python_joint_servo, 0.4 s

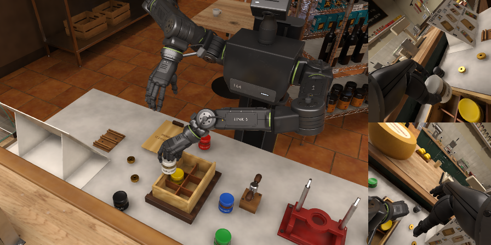R joints 144 33 -121 95 -77 68 -124, 546 -137 1187, 0 0 -100, 100 0 0, 81, tips 13 -10 103, 18 89 104, 3 90 105, -11 90 102, -24 88 86. L joints 98 11 -104 89 57 -42 58, 566 -125 953, 16 -14 -98, -74 64 -21, 31, tips 13 -8 105, 13 -67 105, 5 -38 53, -8 -36 47, -18 -35 42. Torso joints 672. Base. Camera 1160 276 1712, -67 -38 -64, -50 86 1
right.servo_j([2.513, 0.578, -2.113, 1.660, -1.341, 1.183, -2.172])
right.gripper.move(0.081)
right.move_thumb(0.013, -0.010, 0.103)
right.move_index(0.018, 0.089, 0.104)
right.move_middle(0.003, 0.090, 0.105)
right.move_ring(-0.011, 0.090, 0.102)
right.move_little(-0.024, 0.088, 0.086)
left.servo_j([1.705, 0.196, -1.816, 1.556, 0.993, -0.733, 1.010])
left.gripper.move(0.031)
left.move_thumb(0.013, -0.008, 0.105)
left.move_index(0.013, -0.067, 0.105)
left.move_middle(0.005, -0.038, 0.053)
left.move_ring(-0.008, -0.036, 0.047)
left.move_little(-0.018, -0.035, 0.042)
torso.move(0.672)
base.move(0.000, 0.000, 0.000)

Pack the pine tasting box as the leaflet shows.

right.servo_j([2.512, 0.577, -2.113, 1.660, -1.341, 1.183, -2.172])
left.servo_j([1.682, 0.191, -1.829, 1.458, 1.099, -0.641, 0.837])
left.gripper.move(0.016)
left.move_thumb(0.013, -0.021, 0.104)
left.move_index(0.014, -0.055, 0.104)
